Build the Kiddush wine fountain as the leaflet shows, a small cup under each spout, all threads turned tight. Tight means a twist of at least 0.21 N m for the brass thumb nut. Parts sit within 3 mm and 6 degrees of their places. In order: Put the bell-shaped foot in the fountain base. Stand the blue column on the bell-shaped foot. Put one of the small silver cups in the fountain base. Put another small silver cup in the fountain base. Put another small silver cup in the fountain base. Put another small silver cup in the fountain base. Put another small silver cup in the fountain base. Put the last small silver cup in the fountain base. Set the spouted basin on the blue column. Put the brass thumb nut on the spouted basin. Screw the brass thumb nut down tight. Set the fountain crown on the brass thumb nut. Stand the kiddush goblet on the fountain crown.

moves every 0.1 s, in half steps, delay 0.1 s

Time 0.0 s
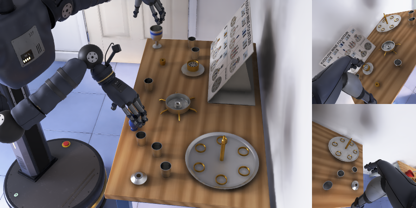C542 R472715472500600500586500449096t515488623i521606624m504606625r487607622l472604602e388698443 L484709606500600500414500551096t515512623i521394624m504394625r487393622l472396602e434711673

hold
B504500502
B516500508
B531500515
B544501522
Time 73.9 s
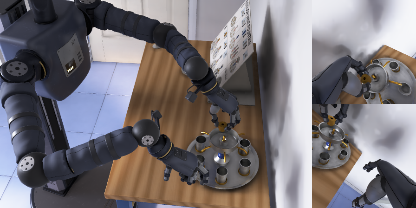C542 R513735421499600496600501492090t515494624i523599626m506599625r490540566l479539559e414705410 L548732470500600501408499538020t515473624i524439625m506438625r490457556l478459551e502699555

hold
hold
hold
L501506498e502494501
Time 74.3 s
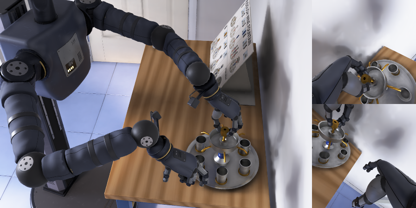C542 R513735421498600496600501492090t515494624i523599626m506599625r490540566l479539559e413705409 L549733467500600500407500538020t515473624i524439625m506438625r490457556l478459551e501699553

L502512497500498500500e500494497
L503516500e501494498
L500516500e502498501
L502514501e502500501
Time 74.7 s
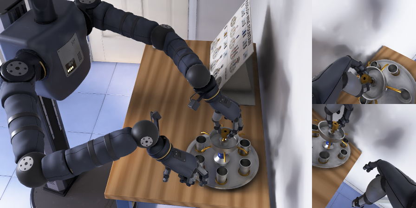C542 R513735421498600496600501492090t515494624i523599626m506599625r490540566l479539559e413705409 L549736467500600500407500537020t515473624i524439625m506438625r490457556l478459551e501698553

L500512500500504500500
L500508500500522500500
L500504500500544500500
L502500501500554500500
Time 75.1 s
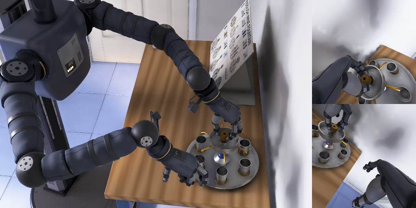C542 R513735421499600496600501492090t515494624i523599626m506599625r490540566l479539559e413705409 L549738467500600500410500543020t515473624i524439625m506438625r490457556l478459551e501699554

L502500501500556500500
L500500500500556500500
L500500500498554499500
L502500501498534499500
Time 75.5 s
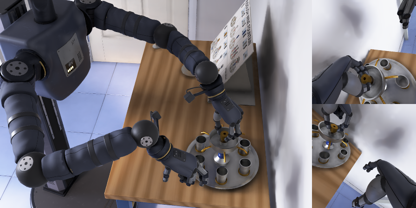C542 R513735421499600496600501492090t515494624i523599626m506599625r490540566l479539559e413705409 L549738467500600501434500575020t516473624i524439625m506439624r490457556l478459551e503701559

Lt499486496m501505498
L502500501500502500500
hold
hold
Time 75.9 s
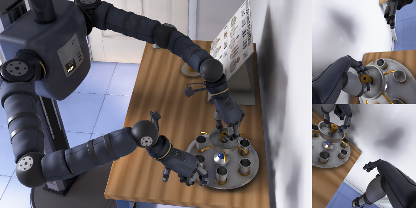C542 R513735421499600496600501492090t515494624i523599626m506599625r490540566l479539559e413705409 L549738467501600500446500584020t516473624i524439625m507438625r490457556l478459551e504701560

L502502501t499490498i499504499m499504499
Lt500496500i500501500m500501500
Lt500501500i500499500m500499500
Lt500502500i500498500m500498500
L500502503498492499500t500503500i500497500m500497500
L499500504494486498500t500504500i500496500m500496500
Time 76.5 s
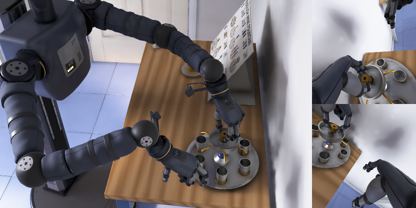C542 R513735421498600496600501492090t515494624i523599626m506599625r490540566l479539559e413705409 L549738467501600500445501584024t516476624i524437625m506436625r490457556l478459551e504702560

L498496503491484496500t499511500i500486500m500487500r500502504l500500503
L499496502492482494500t499518500i500479500m500479500r500501504l500501503
L498496499493482493500t499519500i500477500m500478500r500502507l501502506e505498514
L500496497493482493500t500512500m500485500
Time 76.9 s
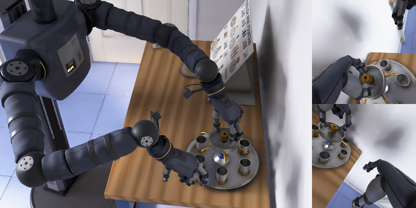C542 R513735421498600496600501492090t515494624i523599626m506599625r490540566l479539559e413705409 L550738468505600494435507576056t515490625i524419626m507419625r490459560l478459554e505703563

L502496497492484494500r500501505l500500503
L502498497492484494500r500500502l500500502
L504498498493482493500r500500502
L504496498494482491500
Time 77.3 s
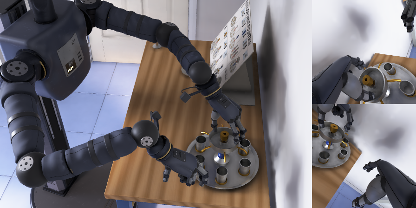C542 R513735421498600496600501492090t515494624i523599626m506599625r490540566l479539559e413705409 L550737467511599490427515567075t515498625i524408626m507408625r490460565l478460558e505704565

L502496497494482491500l500500501
L501496498493484493500
L503496500493484493500
L504496501496482492500
